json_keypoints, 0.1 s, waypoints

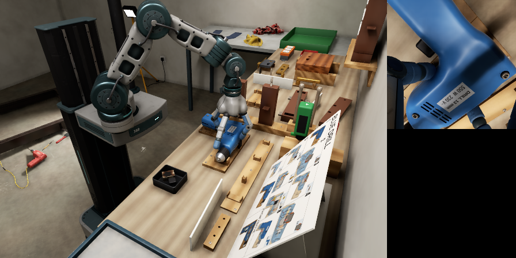R 478 184 62, 4 -3 -100, 99 13 3, 64, tips 0 -41 156, 123 0 138, 0 42 157, -125 0 137. Base. Camera 884 -537 624, -53 65 -55, 79 62 -3
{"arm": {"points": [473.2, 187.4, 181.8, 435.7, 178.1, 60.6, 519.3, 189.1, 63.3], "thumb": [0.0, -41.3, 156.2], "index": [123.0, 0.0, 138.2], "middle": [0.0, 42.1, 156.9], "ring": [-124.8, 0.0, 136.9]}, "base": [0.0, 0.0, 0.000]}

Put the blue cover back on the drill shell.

{"arm": {"points": [472.6, 187.9, 171.8, 443.0, 179.0, 50.7, 512.0, 188.2, 53.2], "thumb": [0.0, -20.3, 150.2], "index": [124.9, 0.0, 136.3], "middle": [0.0, 7.1, 141.9], "ring": [-125.1, 0.0, 136.6]}}
